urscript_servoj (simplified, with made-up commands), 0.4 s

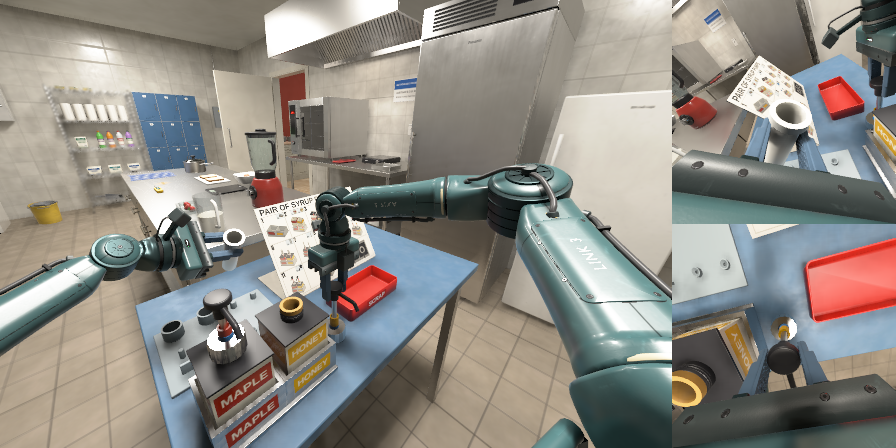R joints 114 40 -120 84 -70 79 21, 528 -248 144, 1 0 -100, 29 -96 0, 38. L joints 81 18 -73 61 119 -33 -85, 671 -58 240, 42 -87 -28, -77 -17 -61, 33. Torso joints 331. Base. Camera 112 -42 497, 83 -42 -38, -45 -89 0
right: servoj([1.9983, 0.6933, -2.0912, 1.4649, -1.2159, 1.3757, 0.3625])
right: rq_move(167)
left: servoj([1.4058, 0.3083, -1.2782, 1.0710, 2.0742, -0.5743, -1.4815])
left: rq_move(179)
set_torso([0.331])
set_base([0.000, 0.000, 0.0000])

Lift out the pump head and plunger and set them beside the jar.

right: servoj([2.0017, 0.6966, -2.0911, 1.4702, -1.2171, 1.3772, 0.3646])
right: rq_move(128)
left: servoj([1.4063, 0.3095, -1.2784, 1.0730, 2.0738, -0.5736, -1.4804])
left: rq_move(254)
